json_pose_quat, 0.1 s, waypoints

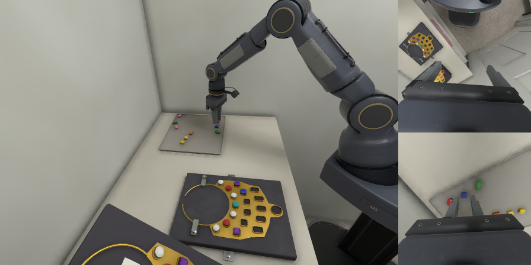R 178 -680 49, 0 1 -100, 95 33 0, 28. L 376 30 467, 0 0 -100, 0 100 0, 110. Base. Camera 722 -117 518, -50 -65 -57, -77 64 -5
{"right": {"position": [0.178, -0.680, 0.049], "rotation": [0.003, -0.580, -0.814, -0.004], "gripper": 0.028}, "left": {"position": [0.376, 0.030, 0.467], "rotation": [0.001, 0.000, -1.000, -0.001], "gripper": 0.110}, "base": [0.000, 0.000, 0.000]}

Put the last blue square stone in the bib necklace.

{"right": {"position": [0.176, -0.682, 0.048], "rotation": [-0.001, -0.576, -0.817, 0.000]}, "left": {"position": [0.377, 0.031, 0.466], "rotation": [0.000, 0.000, -1.000, 0.000]}}
